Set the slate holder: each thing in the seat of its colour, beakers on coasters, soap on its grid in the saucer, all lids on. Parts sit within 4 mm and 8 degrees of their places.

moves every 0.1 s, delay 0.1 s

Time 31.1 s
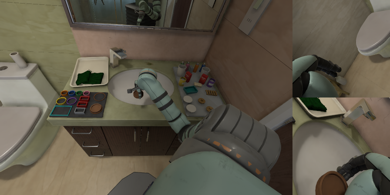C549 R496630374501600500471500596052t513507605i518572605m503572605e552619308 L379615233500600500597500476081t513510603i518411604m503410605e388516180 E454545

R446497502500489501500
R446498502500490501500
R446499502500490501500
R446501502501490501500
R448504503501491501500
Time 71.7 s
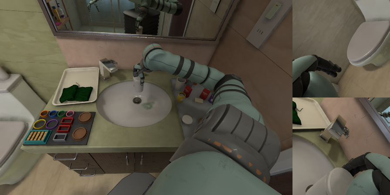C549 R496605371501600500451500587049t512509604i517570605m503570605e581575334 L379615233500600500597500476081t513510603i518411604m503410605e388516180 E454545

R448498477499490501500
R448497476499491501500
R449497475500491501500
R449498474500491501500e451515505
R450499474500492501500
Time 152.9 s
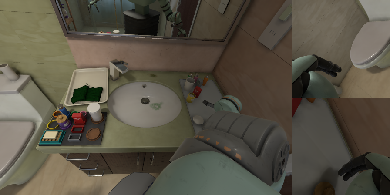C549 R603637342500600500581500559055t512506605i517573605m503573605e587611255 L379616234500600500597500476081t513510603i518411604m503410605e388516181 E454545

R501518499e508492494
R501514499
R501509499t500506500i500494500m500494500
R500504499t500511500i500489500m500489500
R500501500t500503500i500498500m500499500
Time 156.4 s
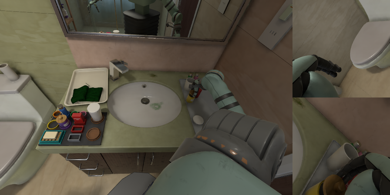C549 R579630379500600500515500599038t513514604i518565605m503564605e598601288 L379615234500600500597500476081t513510603i518411604m503410605e388516181 E454545

R501502498
R501504498
R500504499
R500503499
R501503499
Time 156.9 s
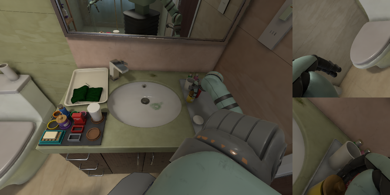C549 R579632379500600500515500599038t513514604i518565605m503564605e598602287 L379615234500600500597500476081t513510603i518411604m503410605e388516181 E454545

R501504499
R500503499
R500503499t499510498
hold
hold
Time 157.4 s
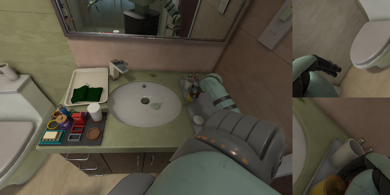C549 R579634379500600500515500599038t513514604i517565605m503564605e597603287 L379616234500600500597500476081t513510603i518411604m503410605e388516181 E454545

hold
Rt500507500i500495500m500498500
R500499499t500502500i500498500m500499500
Rt500499500i500501500m500501500
Ri500501500m500501500
R500502500t500498500i500502500m500502500
R500504500t500498500i500503500m500503500
R501504499t500495500i500505500m500506500
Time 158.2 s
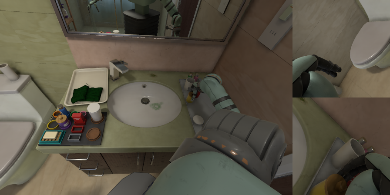C549 R579635380500600500515500599042t512512604i518567605m503566605e597603286 L379615234500600500597500476081t513510603i518411604m503410605e388516181 E454545

R501504499t500503500i500497500m500497500
R500503499t500506500i500495500m500495500
Rt501506500i500495500m500495500
Rt500505500i500495500m500495500
R501499499t500502500i500499500m500499500
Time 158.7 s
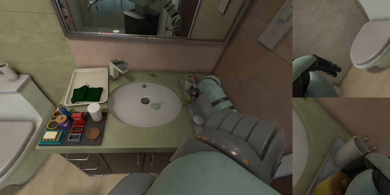C549 R579637380500600500515500599038t513514604i518565605m503564606e596604286 L379615234500600500597500476081t513510603i518411604m503410605e388516181 E454545

Rt500506499i500496499m500498499
Rt501511499i500494499m500497499
Rt501511498
Rt501511498i500493499m501495499
Rt500511498
hold
R500497499
R497486499
R491475500500498500500
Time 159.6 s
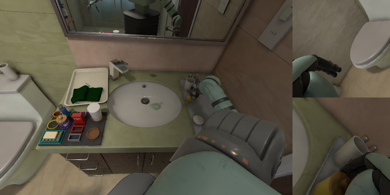C549 R579637380500600500515500599036t513515604i518564605m504564605e596604286 L379615234500600500597500476081t513510603i518411604m503410605e388516181 E454545

R475475501500496500500
R459480502500495500500
R450486503500494500500e486506522
R446491502500493500500e482508523
R445493500500492501500e480507523
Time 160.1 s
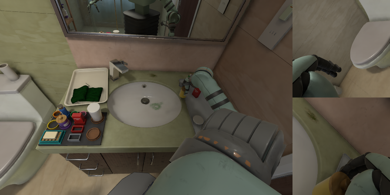C549 R562627381500600500508500600036t512515604i518564605m504564605e594603294 L379615234500600500597500476081t513510603i518411604m503410605e388516181 E454545

R446492499500492501500
R446490498500492500500
R446488496500491500500
R446487495500491501500
R446487494500491501500
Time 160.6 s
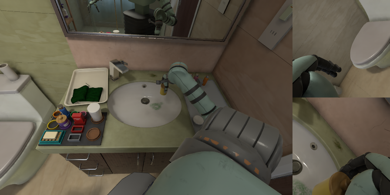C549 R532623380501600500493500600036t512515604i518564605m504564605e582606307 L379615233500600500597500476081t513510603i518411604m503410605e388516180 E454545

R446487492500491501500
R447487491500491501500
R447488490500491501500
R447488488500490501500
R448487487500490500500
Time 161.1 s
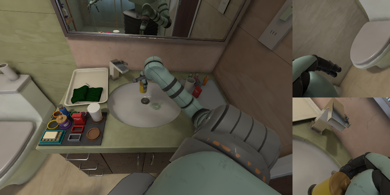C549 R502618376500600500476500597036t512515604i518564605m504564605e565607320 L379615233500600500597500476081t513510603i518411604m503410605e388516180 E454545

R448487486500491500500
R448487484500491501500
R449487483500490501500t502511498i499493499m500495499
R450487482500490501500
R450487480500491501500
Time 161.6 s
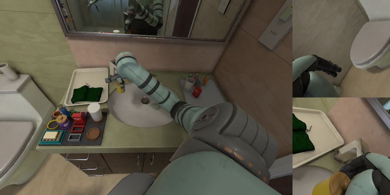C549 R473612369501600500459500591036t512515604i518564605m504564605e543606327 L379615233500600500597500476081t513510603i518411604m503410605e389516180 E454545

R451487479500491501500
R451488478500491501500
R451491477500491501500
R451494475500491501500
R452497474500491501500
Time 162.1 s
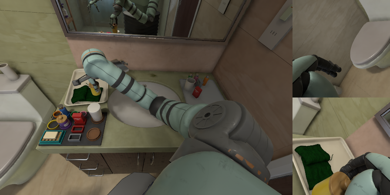C549 R445606357500600500444500583036t514515604i518564605m503563605e520601328 L379616233500600500597500476081t513510603i518411604m503410605e389516180 E454545

R453499473500491501500t499511498
R454502472500492501500
R455504471500492501500
R456506470500492501500
R457510470500492501500e472485489
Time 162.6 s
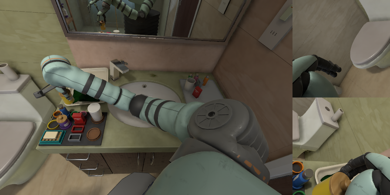C549 R418607342500600500431500572036t513515604i518564605m503563605e502595323 L379616233500600500597500476081t513510603i518411604m503410605e389516180 E454545

R460518471500493501500e477481496
R467526474499494501500e482480499
R481533485499496501500e491492498
R494536495e499504496
R500533499499499501500
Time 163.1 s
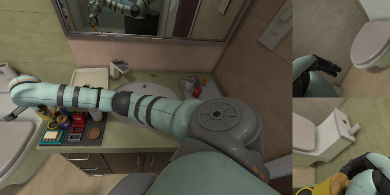C549 R398619329501600501423500564036t512515604i518564605m503563605e490587319 L380616233500600500597500476081t513510603i518411604m503410605e389516180 E454545

R502524500
R502512500
R502503500
hold
hold
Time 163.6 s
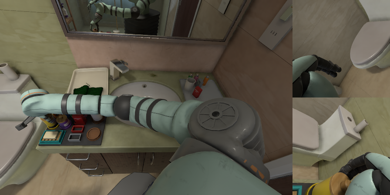C549 R398630328500600500422500563036t512515604i518564605m503563605e491590317 L380615233500600500597500476081t513510603i518411604m503410605e389516180 E454545

hold
hold
R503498500
R503497500
hold
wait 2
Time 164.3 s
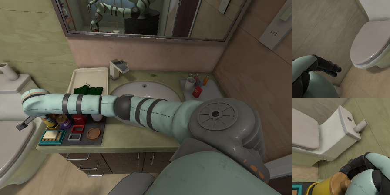C549 R398630328500600500422500563036t512515604i518564605m503563605e492590318 L380615233500600500597500476081t513510603i518411604m503410605e389516180 E454545

R502500500
R501502500
R501503500500500499500
R501503500
R501503500
R502503499
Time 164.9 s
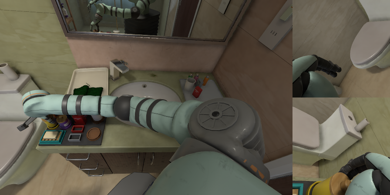C549 R398632328501600500422501563036t512515604i518564605m503563605e491590317 L380615233500600500597500476081t513510603i518411604m503410605e389516180 E454545

R502503499
R501504500
R501504500
R502502500
R502500500
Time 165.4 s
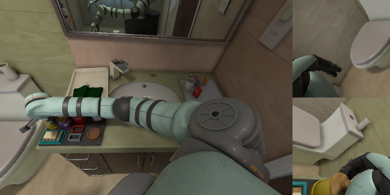C549 R398635328501600500422501563036t512515604i518564605m503563605e491591316 L380615233500600500597500476081t513510603i518411604m503410605e389516180 E454545

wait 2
Rt501507499i500496499m500497499
Rt500502500i500499500m500499500
R502498500t500499500i500501500m500501500
Rt500499500i500502500m500502500
Rt500498500i500502500m500502500
R501496500t500498500i500503500m500503500
R501487500t500494500i500506500m500506500
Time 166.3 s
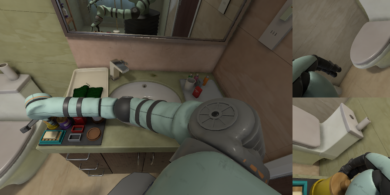C549 R398635328501600500422501563040t512513604i518566605m503566605e491591316 L380615233500600500597500476081t513510603i518411604m503410605e389516180 E454545

R502478500m500506500
R507469503500501500500
R515465506500503500500t500505500i500496500m500496500
R529469512500505500500i500494500
R541476518500507500500e528508519
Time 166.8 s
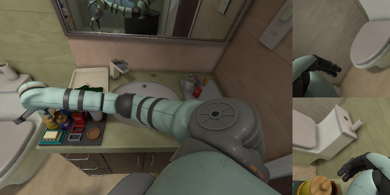C549 R403622330501600500424501565047t512510604i518569605m503569605e493590320 L380615233500600500597500476081t513510603i518411604m503410605e389516180 E454545

R548483522500508500500t500505500i500495500m500495500
R551489523500508499500t500501500i500499500m500499500
R551493523500509499500t501505500i500497500m500498500
R551494524500509499500t500499500i499500500
R552496524500509499500t500503500i500497500m500498500
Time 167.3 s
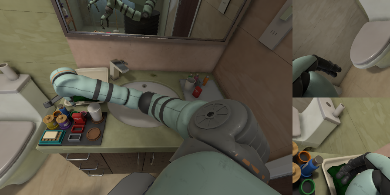C549 R428615342500600500435500576036t513516604i518564605m503565605e511596328 L379615233500600500597500476081t513510603i518411604m503410605e389516180 E454545

R552498523500509499500t500501500i500499500m500498500e541505509
R552499523500510500500t500503500i500498500
R552499524500510500500t500499500i500499500
R552499524500510499500t500499500i500500501
R551499523500510499500i500501500
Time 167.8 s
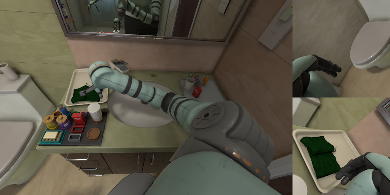C549 R456614356499600500449500586032t513517604i518562605m503562605e534600332 L379616233500600500597500476081t513510603i518411604m503410605e389516180 E454545

R551500523499511499500
R551500523499511499500
R551499523500510500500
R551498523501510500500
R551498523501511499500
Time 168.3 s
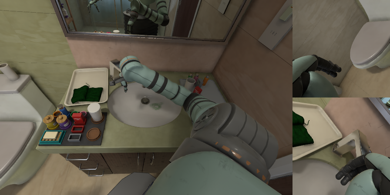C549 R484614368499600499467500594034t513516604i518563605m503562605e557598331 L379615233500600500597500476081t513510603i518411604m503410605e389516180 E454545

R551499523500511499500
R550499523500511499500
R550498522500511500500
R550498522500510500500
R550498522501510499500
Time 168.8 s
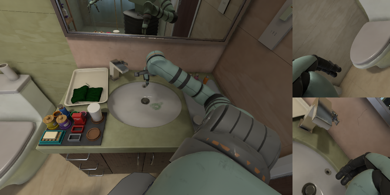C549 R511614381499600499487501599034t513516604i518563605m503562605e577593327 L379615233500600500597500476081t513510603i518411604m503410605e388516180 E454545

R550498523501510499500
R550499523500510500500
R550498522500510500500e513497491
R550498522501510499500
R549498522501510499500
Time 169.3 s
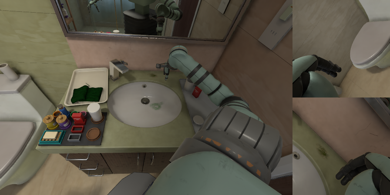C549 R539613394499600499506501600034t513516604i518563605m503562605e588589320 L379615233500600500597500476081t513510603i518411604m503410605e388516180 E454545

R550498522500510499500
R550499522500510499500
R549498522501509499500
R549498522501509499500
R550500522501509500500
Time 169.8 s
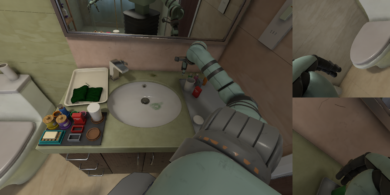C549 R566613407500600499524501597034t513516604i518563605m503562605e592586319 L379615233500600500597500476081t513510603i518411604m503410605e388516180 E454545

R549503522501508500500
R548504522501508499500i500499500
R542508519500507499500
R534512515500506499500
R521516509501504499500
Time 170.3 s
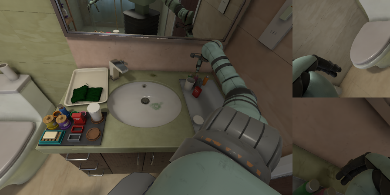C549 R592617419499600499538501593033t513516604i518562605m503562605e590581323 L379615233500600500597500476081t513510603i518411604m503410605e388516180 E454545

R510517504501502499500
R503510501
R500503499
hold
hold
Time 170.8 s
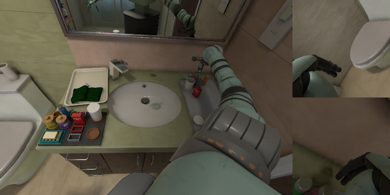C549 R596623421500600500540500592033t513516604i518562605m503562605e588581326 L379615233500600500597500476081t513510603i518411604m503410605e388516180 E454545

hold
hold
R499498498
R498497498
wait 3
R500504498
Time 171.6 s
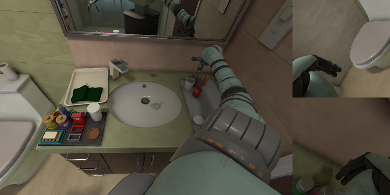C549 R596623421500600500540500592033t513516604i518562605m503562605e588582325 L379615233500600500597500476081t513510603i518411604m503410605e388516180 E454545

R500510498
R500511499
R500509499t500503500i500498500m500497500
R500505499t500508500i500492500m500491500
R500502498t500502500i500499500m500499500
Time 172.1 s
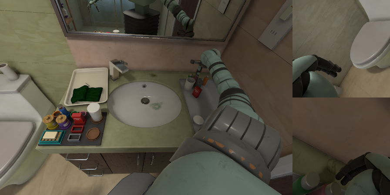C549 R596628421500600500540500592032t513517604i518561605m503562605e587583325 L379615233500600500597500476081t513510603i518411604m503410605e388516180 E454545

Rt500506499i500496499m500498499
Rt500503500i500497500m500496500
R500498499t500504500m500495500
Rt500503500m500496500
Rt500502500i500498500m500499500
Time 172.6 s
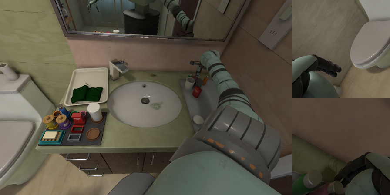C549 R596629421500600500540500592019t513523604i518555605m503555605e586584325 L379615233500600500597500476081t513510603i518411604m503410605e388516180 E454545

Rt500503499m500499499
Rt501507498i500495499m500498499
Rt501510497i500494498m500497499
R500496499
R500484499i499493498m500496499
R500470498
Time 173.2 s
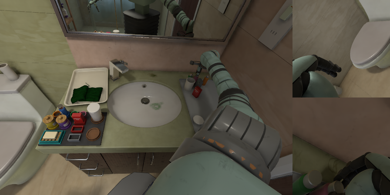C549 R596629421500600500540500592016t513526604i518554605m503553605e586584325 L379615233500600500597500476081t513510603i518411604m503410605e388516180 E454545

R500459498
R498451498
R488451493500495500500
R477456487500490500500
R465469482500488500500
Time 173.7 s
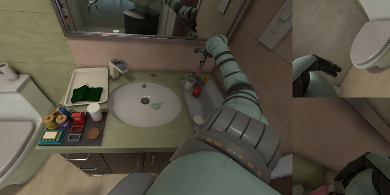C549 R593608420500600500537500593015t513525604i517554605m503553605e591577325 L379615233500600500597500476081t513510603i518411604m503410605e388516180 E454545

R455482478500487500500
R450491476499486500500
R449496475499485501500
R449499475499485501500
R449498475499486501500
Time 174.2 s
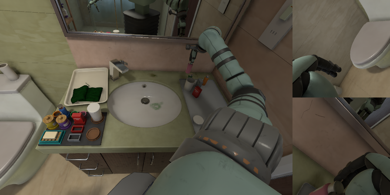C549 R570598409500600501513499599015t513525604i517554605m503553605e594578321 L379615233500600500597500476081t513510603i518411604m503410605e388516180 E454545

R449498475500486501500
R449498475500485501500
R449498475499485501500
R448498475499486501500e490501509
R449498476500487501500
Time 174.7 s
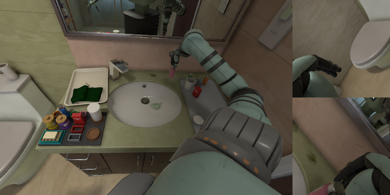C549 R542598396501600500486500599015t513525604i517554605m503553605e593579322 L379615233500600500597500476081t513510603i518411604m503410605e388516180 E454545

R449498475500487501500
R449498475499487501500
R449498476499487501500e480500517
R449498476499487501500e476502518
R448498475500488501500e473502518
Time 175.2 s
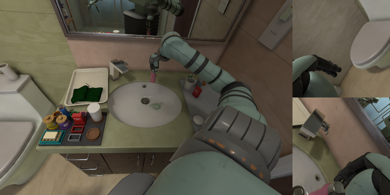C549 R514598384501600500463500593015t513525604i517554605m503553605e585578329 L379615233500600500597500476081t513510603i518411604m503410605e388516180 E454545

R448497475500489501500t499509498e469503518
R449497475499489501500e465505517
R449497475499489501500e461507516
R448497475500490501500e458508514
R448498475500491501500e455508512
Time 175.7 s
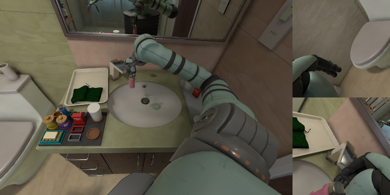C549 R487598371501600500445501583015t512525604i517553605m503553605e568580339 L379615233500600500597500476081t513510603i518411604m503410605e388516180 E454545

R448498475500491501500e453508509
R449497475500492501500e451508506
R449497475500492501500
R449497475500493501500
R450497475500494501500t502509497i500494498
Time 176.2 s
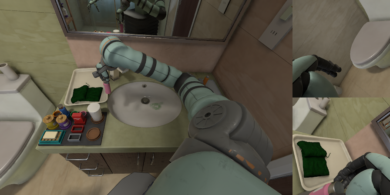C549 R459597358501600500432500574015t511525604i517553605m503553605e543583343 L379615233500600500597500476081t513510603i518411604m503410605e389516180 E454545

R450499476500494501500
R452503476500495501500
R459517479500495501500
R469531484500496501500
R483537491500497501500
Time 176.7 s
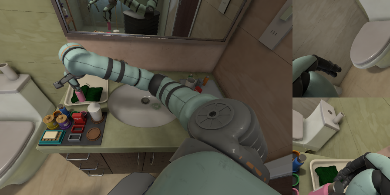C549 R433600346501600500425500566015t512525604i518553605m503553605e519584339 L380615233500600500597500476081t513510603i518411604m503410605e389516180 E454545

R496539497500497501500
R501533500
R502524501500499501500
R502512500
R501503499
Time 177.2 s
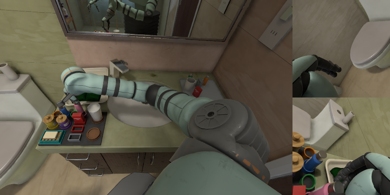C549 R428619343500600500422500563015t512525604i518553605m503553605e518592334 L379615233500600500597500476081t513510603i518411604m503410605e389516180 E454545

hold
hold
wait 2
R502499500
R503499501
hold
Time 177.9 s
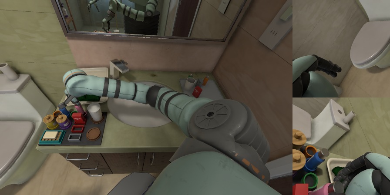C549 R428620343500600500422500563015t512525604i518553605m503553605e519593334 L379615233500600500597500476081t513510603i518411604m503410605e389516180 E454545

hold
hold
R501499499
R501502499
R501504499
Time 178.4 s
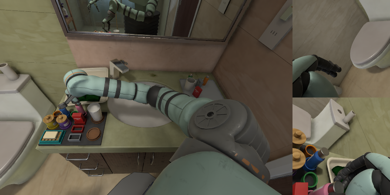C549 R428621343500600500422500563015t512525604i518553605m503553605e519593334 L379615233500600500597500476081t513510603i518411604m503410605e389516180 E454545

R501504499
R501503499
R501503499
R501503499
R502502500
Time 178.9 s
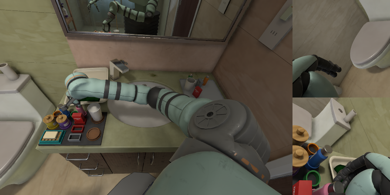C549 R428623343500600500422500563015t512525604i518553605m503553605e520594334 L379615233500600500597500476081t513510603i518411604m503410605e389516180 E454545

R502502500
R501503500
R501503499
R501503499
R501503500
